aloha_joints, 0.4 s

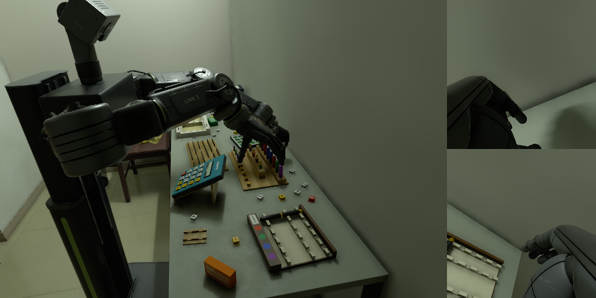R joints 120 55 -110 116 74 -69 65, 527 -201 291, 0 0 -100, 100 0 0, 81, tips 13 -10 103, 18 89 104, 3 90 105, -11 90 102, -24 88 86. L joints 86 38 -113 68 56 -53 83, 664 317 56, 0 0 -100, -85 -53 0, 16, tips 13 -19 104, 13 -59 105, 5 -37 62, -8 -33 55, -18 -33 50. Torso joints 704. Base. Camera 478 -826 640, -6 89 -45, 100 3 -7
[1.502, 0.668, -1.980, 1.186, 0.979, -0.916, 1.443, 0.20, 0.013, -0.019, 0.104, 0.013, -0.059, 0.105, 0.005, -0.037, 0.062, -0.008, -0.033, 0.055, -0.018, -0.033, 0.050, 2.092, 0.954, -1.922, 2.023, 1.293, -1.202, 1.133, 1.00, 0.013, -0.010, 0.103, 0.018, 0.089, 0.104, 0.003, 0.090, 0.105, -0.011, 0.090, 0.102, -0.024, 0.088, 0.086, 0.704, 0.000, 0.000, 0.000]

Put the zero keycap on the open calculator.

[1.476, 0.382, -1.965, 1.049, 1.002, -1.082, 1.626, 0.18, 0.012, -0.020, 0.105, 0.012, -0.059, 0.106, 0.005, -0.036, 0.062, -0.008, -0.034, 0.056, -0.018, -0.033, 0.050, 2.091, 0.955, -1.923, 2.024, 1.291, -1.201, 1.135, 1.00, 0.013, -0.010, 0.103, 0.018, 0.089, 0.104, 0.003, 0.090, 0.105, -0.011, 0.090, 0.102, -0.024, 0.088, 0.086, 0.705, 0.000, 0.000, 0.000]
